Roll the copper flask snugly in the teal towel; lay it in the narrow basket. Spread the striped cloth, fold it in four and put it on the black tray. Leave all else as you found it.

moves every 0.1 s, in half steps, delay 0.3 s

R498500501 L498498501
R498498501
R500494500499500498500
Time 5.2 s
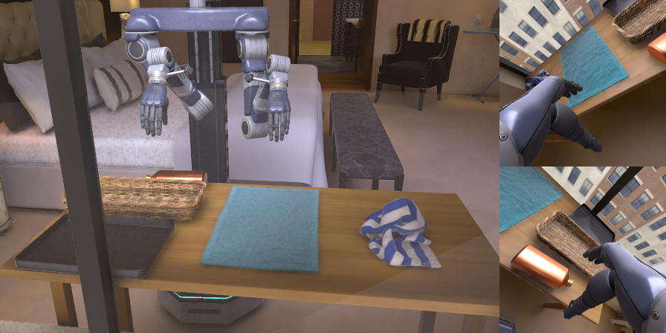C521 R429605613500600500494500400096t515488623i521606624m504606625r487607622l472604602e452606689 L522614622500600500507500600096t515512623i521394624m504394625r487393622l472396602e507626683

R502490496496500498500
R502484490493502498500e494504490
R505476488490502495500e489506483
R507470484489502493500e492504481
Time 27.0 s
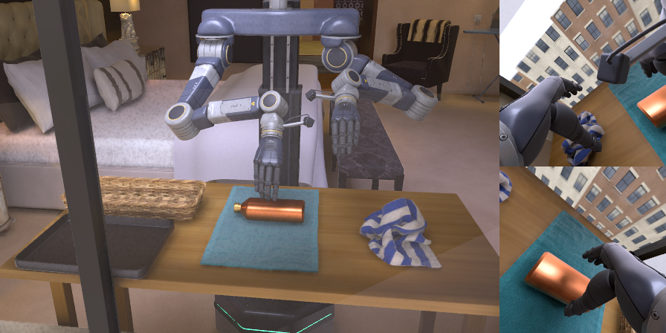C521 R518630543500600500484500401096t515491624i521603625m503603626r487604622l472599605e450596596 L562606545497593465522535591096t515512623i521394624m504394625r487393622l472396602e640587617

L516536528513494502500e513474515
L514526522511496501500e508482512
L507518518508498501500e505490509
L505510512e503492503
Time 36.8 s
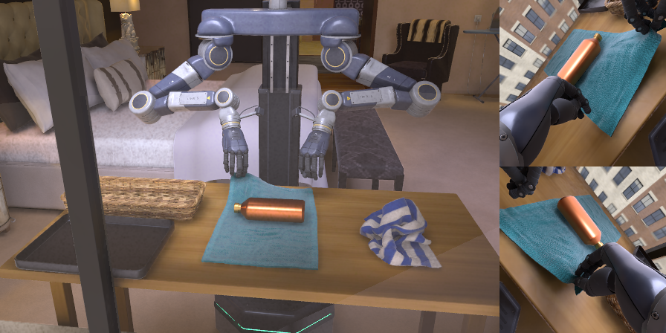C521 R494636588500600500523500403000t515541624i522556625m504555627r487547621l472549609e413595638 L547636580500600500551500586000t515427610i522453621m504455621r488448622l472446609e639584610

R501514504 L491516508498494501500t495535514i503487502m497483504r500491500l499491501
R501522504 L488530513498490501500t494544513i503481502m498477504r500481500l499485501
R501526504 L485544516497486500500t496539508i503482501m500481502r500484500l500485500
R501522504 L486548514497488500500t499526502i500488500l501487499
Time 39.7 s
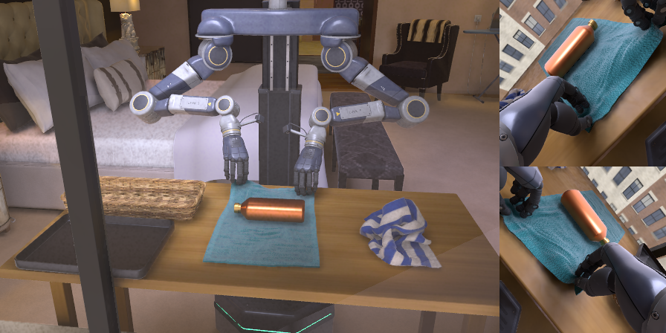C521 R494642589500600500523500403000t515541624i522556625m504555627r487547621l472549609e413595640 L543650583499600498542502591012t515468625i521440626m504442626r487450622l472446609e633595614

Lt500493499i499506499
Lt500492499i499506499
L501506502t500497499i500506499
Lt501491497i500505498m500503499r500499500l500499500
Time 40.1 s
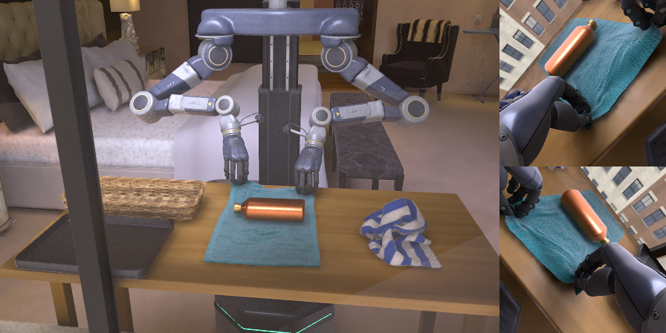C521 R494642589500600500523500403000t515541624i522556625m504555627r487547621l472549609e413595640 L543650583499600498542502591003t515463625i522446626m504443626r487453622l472451609e633595614

Lt503475489i499513494m500507497
Lt505461480i497520490m501511495
Lt506460477i497521489m501512494
Lt506463478i496519490r500501500
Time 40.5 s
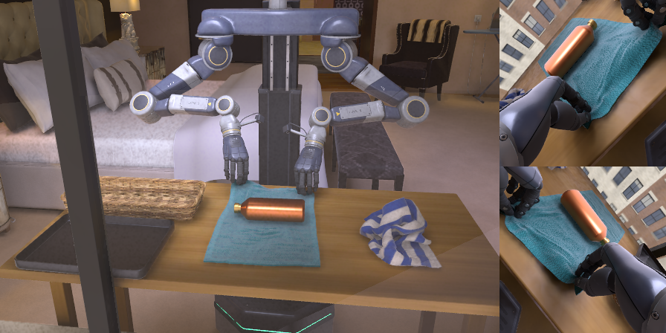C521 R494642589500600500523500403000t515541624i522556625m504555627r487547621l472549609e413595640 L543650583499600498542502591000t515461625i522449626m504443625r487452622l472451609e633596614

Li497520489
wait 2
R501496502t504535481i497480491m500485493 L504498499t506471483i498517491m501513495
R501494502t504532484i498483493m500486494 L506486498502504499500t505475486i498515492m501511495
R500488500t503529486i497484493m501487494 L508468494502506499500t505478489i498514494
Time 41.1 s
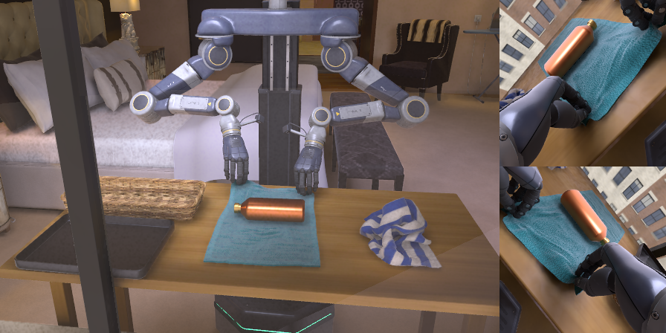C521 R494642589500600500523500403000t515541624i522556625m504555627r487547621l472549609e413595640 L542650584499600498542502591000t513453623i521451625m503442626r487453622l472450609e633596614

R499480498t504527488i495487495m504488495 L508452491502508499500t506481491i499513495m502511495
R499472498t503526489 L512444490502510499500t506483492i498511495
R497468497t503525489i497487495 L512442490502510499500t504488494l500501500e523454478
R497472497t503524490i498487495 L511454491500508500500t504489495i496506497m501507497
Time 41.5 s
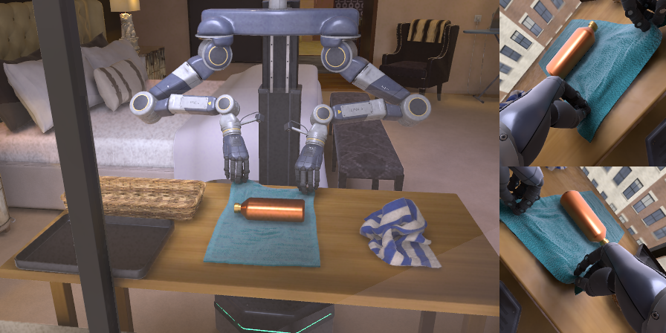C521 R494641589500600500523500403000t514541624i524554625m501555627r487547621l472549609e413595639 L543647582500600499544501590000t512451622i522452625m503441627r487453622l472450609e634593613

R497480497m500489495 L508470494500506500500t504489495
R500488500t503523490i498488495 L504484499t504490495i498505497r500496500l501496500
Lt504490495i498506497m500507497
hold
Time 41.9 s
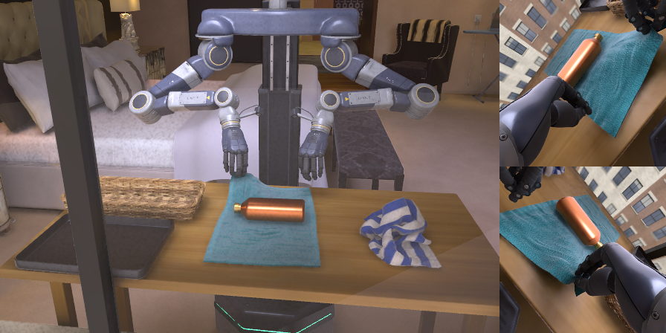C521 R494635588500600500523500403000t515541625i522555626m504555627r487547621l472549609e413595638 L546635580500600500550500587000t513447620i522455623m504444625r487453622l472451609e638585609

Rt503523491 Lt504493497i499504498m501506497l500499500
Lt503502501i501500501m501503499
Lt502506502i502497502m500502500
R498500501t503522491
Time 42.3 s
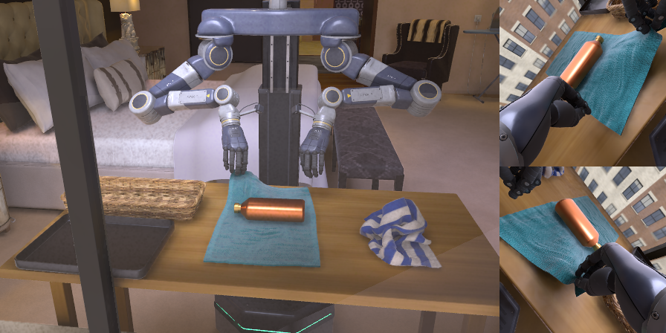C521 R494633587500600500523500403000t514541625i521555626m502555627r487547621l472549609e413595637 L546633579500600500551500586000t512447620i521454624m503444625r487449622l473447609e639583608

Lt501505501
Lt501505501i501498501
hold
Lt500504501m500501500
Lt500504501
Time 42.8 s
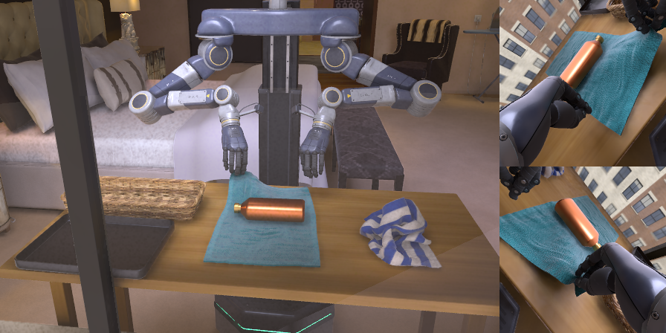C521 R493633587500600500523500403000t514541625i521556626m502555627r487547621l472549609e413595637 L546633579500600500551500586000t512450620i522453624m503445626r487449622l473447609e639583608

L497504503500498500500t500507501i502494502m500498500r500498500l499497500
L493510504498494501500t499519503i503484504m500490501r500487501l499490501
L487520506498488501500t499531503i503472504m499483501r500477501l499478501
L478534511497480500500t500531502i501474502m501484500r501480500l500475500
L474544512496478501500t501520500i499485499m501485499r501490499l501482499
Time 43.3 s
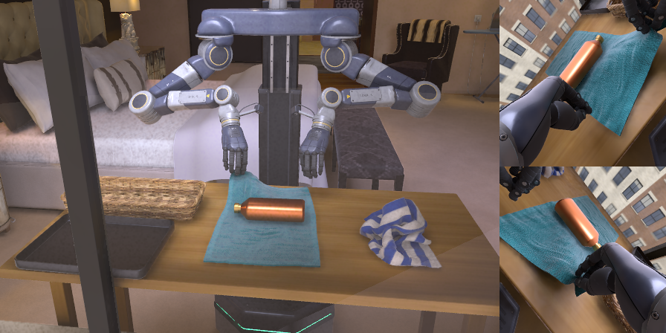C521 R493633587500600500523500403000t514541625i521556626m502555627r487547621l472549609e413595637 L546634580500600500550500587000t512451620i523452625m503444626r487448622l472446609e639584608

L477546509496480501500t502509500i498490498r500492499
L484544509498486501500i498496498
R501500502 L491540505498492501500t502500501i498497499
L497530503
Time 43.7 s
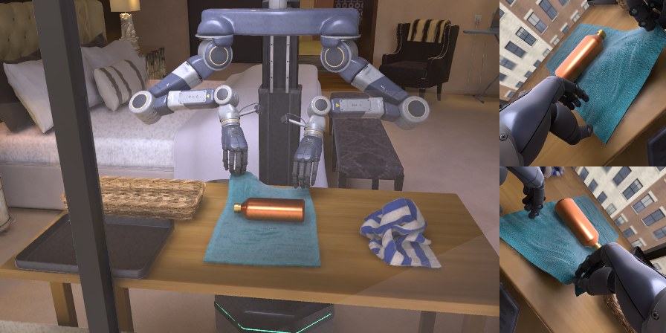C521 R493633587500600500523500403000t514541625i521556626m502555627r487547621l472549609e413595637 L541642581499600498537502593045t512484623i525425628m503425626r488427622l472420610e632595609

L500518503i499500500
L501510502
L501506502t501500501i499500500
Lt502499501i498501499m501500499
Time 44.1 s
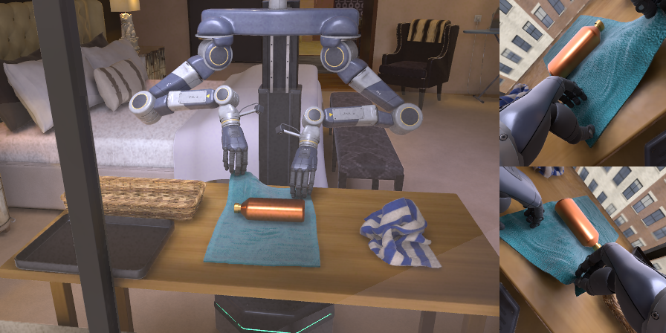C521 R493634587500600500523500403000t514541625i521556626m502555627r487547621l472549609e413595637 L539650582499600497532504595049t514485624i522421626m503421626r487421622l472419609e628601611

hold
Lt503499501
hold
Lt502497500i500503500m500503500r500504500l500503500
Lt502495500i501505500m500504500r500505500l500505500
Lt501495500r500505500
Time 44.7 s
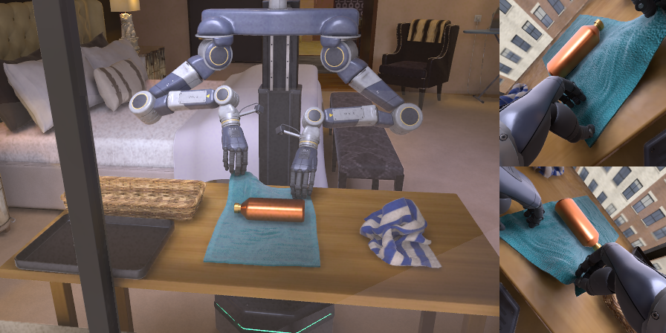C521 R493634587500600500523500403000t514541625i521556626m502555627r487547621l472549609e413595637 L539650582499600497532503595048t514485624i520422625m504421625r487421622l472419609e628601611

Li500505500m500504500r500505500l500505500
Lt501495500i500505500m500504500r500506500l500505500
Lt502494500m500504500r500506500l500505500
Li500505500m500504500r500506500l500505500
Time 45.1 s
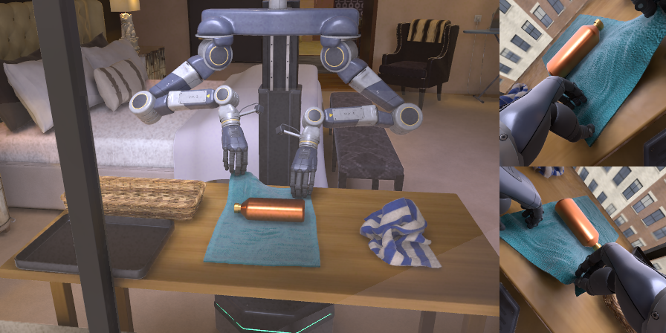C521 R494634587500600500523500403000t514541625i521556626m502555627r487547621l472549609e413595637 L539650582499600497532503595043t513484625i521426625m504425625r487426622l472424609e628601611

Lt502498500i500505500m500504500r500506500l500505500
Li500505500m500504500r500506500l500505500
Li500505500m500504500r500506500l500505500
Li500505500m500504500r500506500l500506500
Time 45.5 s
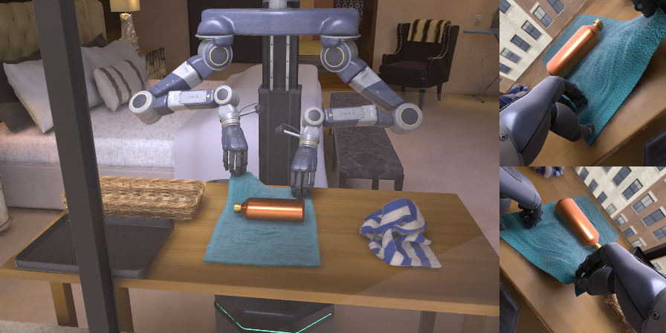C521 R493634587500600500523500403000t514541625i521556626m502555627r487547621l472549609e413595637 L539650582499600497532503595038t513483625i521431625m504429625r487434622l472430609e628601611

Li500506500m500504500r500506500l500506500
Li500506500m500505500r500506500l501506500
Li500507500m500505500r500506500l501506500
Li500508499m500505500r500506500l500506500
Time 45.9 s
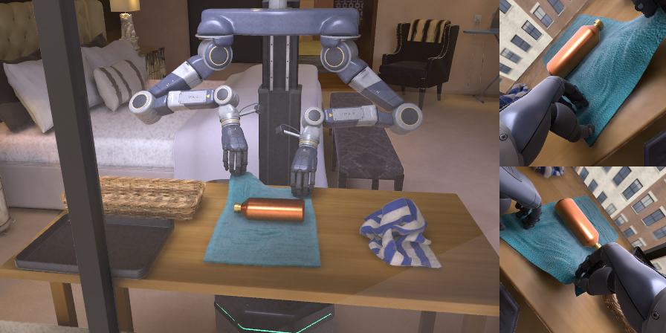C521 R493634587500600500523500403000t514541625i521556626m502555627r487547621l472549609e413595637 L539650582499600497532503595034t513484625i521436626m504433625r487441622l472437609e628601611

Li500509499m500505500r500506500l500505500
Li500509499m500505500r500506499l500506500
Li500507499m500506500l500506500
Li500508499m500506500
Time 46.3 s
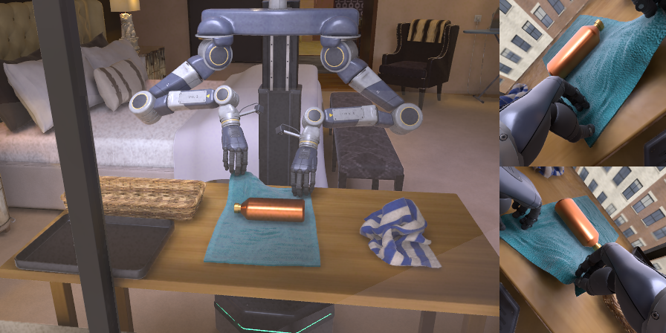C521 R493634587500600500523500403000t514541625i521556626m502555627r487547621l472549609e413595637 L539650582499600497532503595029t514484625i521442626m504438625r487448622l472444609e628601611

Li500507498m500506499
Lm500507499
Lm500507499
hold
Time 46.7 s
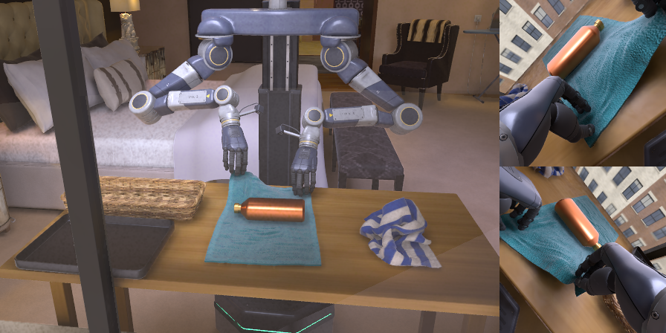C521 R493634587500600500523500403000t514541625i521556626m502555627r487547621l472549609e413595637 L539650582499600497532503595023t514484625i522449626m504443626r487453621l472451610e628601611

Lt502484498i499502499m500503498
Lt502476496i499505498m500504497
Lt503471493i499508496m500506496
Lm500507497
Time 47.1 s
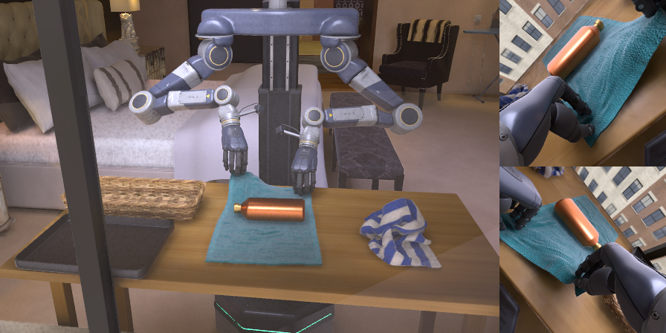C521 R493634587500600500523500403000t514541625i521556626m502555627r487547621l472549609e413595637 L539650582499600497532504595017t514484625i521455624m504448626r487453621l472451609e628601611

Lt502482495
Li497504498
Lt502488497m501506498
hold
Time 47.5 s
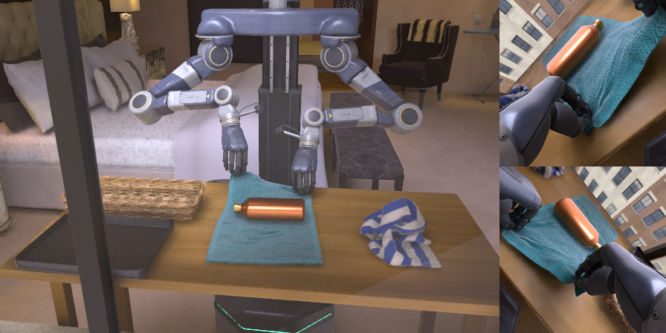C521 R493634587500600500523500403000t514541625i521556626m502555627r487547621l472549609e413595637 L539650582499600497532504595000t515464621i523459622m504450624r487453621l472451609e628601611

Lt503488496i499508496m501507498
hold
hold
Lt502487495i496505497
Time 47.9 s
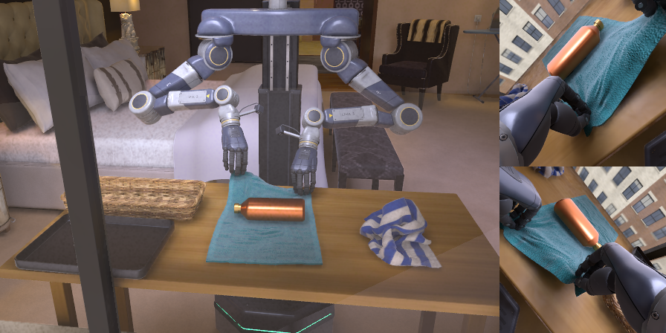C521 R493633587500600500523500403000t514541625i521556626m502555627r487547621l472549609e413595637 L539650582499600496532504595000t514463622i520456624m504450625r487453621l472451609e628601611

hold
hold
Li499508496
Lm501507497
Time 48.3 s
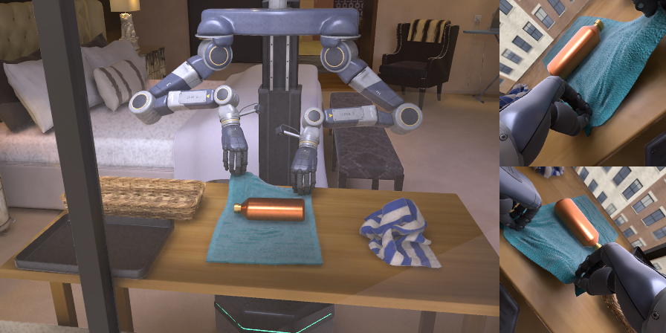C521 R493634587500600500523500403000t514541625i521556626m502555627r487547621l472549609e413595637 L539650582499600496532504595000t514463622i521456623m504450625r487453621l472451609e628601611

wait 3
L503500503m500507497
L503496503502502499500
L503486500503504497500
L503476497504504499500t504487496
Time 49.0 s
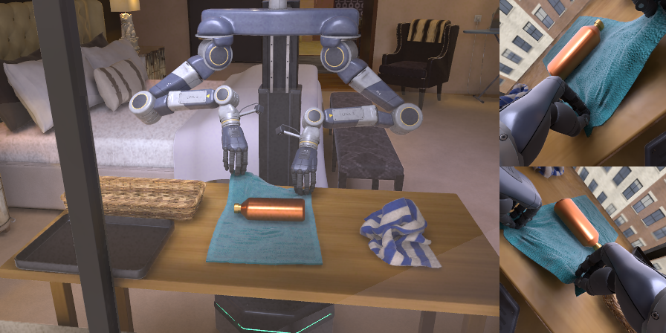C521 R493634587500600500523500403000t514541625i521556626m502555627r487547621l472549609e413595637 L539650582499600496532504595000t513464622i518456623m504450625r487453621l472451609e628601611

L505472496503504500500
L503474497503506500500
L502480499
L500486500502502499500
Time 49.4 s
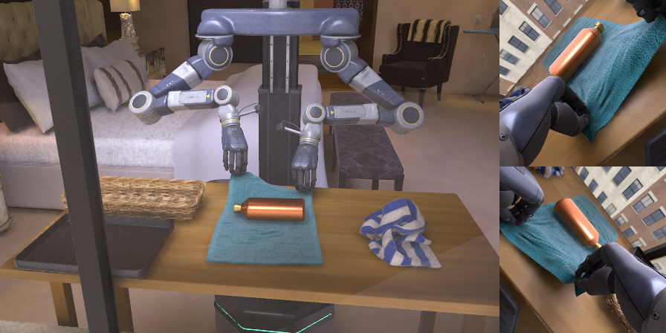C521 R493634587500600500523500403000t514541625i521556626m502555627r487547621l472549609e413595637 L540647581500600499535501594000t513464622i518456623m503450626r487453621l472451609e628600610

L501492502
hold
hold
hold
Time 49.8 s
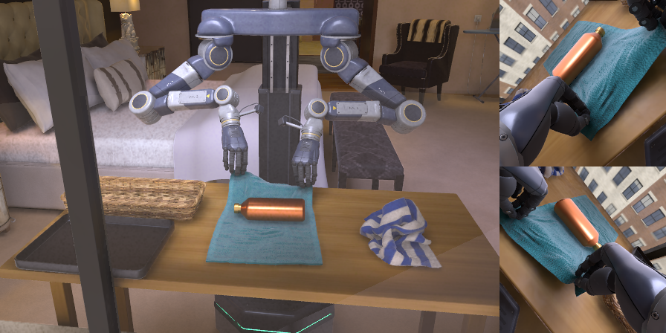C521 R493633587500600500523500403000t514541625i521556626m502555627r487547621l472549609e413595637 L540643580500600500537500593000t513463622i518456623m503450626r487453621l472451609e629598609

hold
R500498500 L502490499500502500500
R500494497500502500500 L505480496500506500500
R502488490500504500500 L511466491500510500500
R504482486500504500500 L514452483500512500500
R502474477 L514442473500512500500
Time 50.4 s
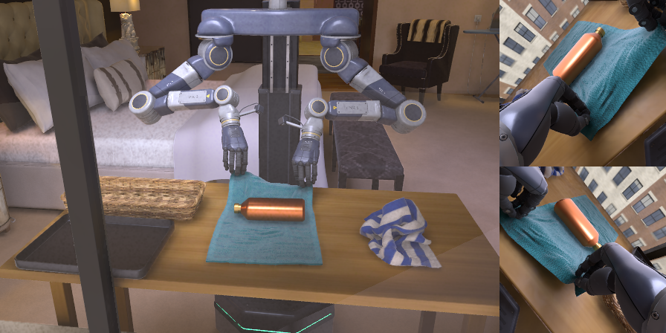C521 R493633587500600500523500403000t514541625i521556626m502555627r487547621l472549609e413595637 L540642580500600500538500593000t513463622i518456623m503450626r487453621l472451609e629598609

R498466467498502501500 L510438465500510500500e514462473
R492458457 L504438455500506500500e507464462
R489452447500502500500 L499442446500504500500
R486456438502502499500e504476455 L495454439502502499500
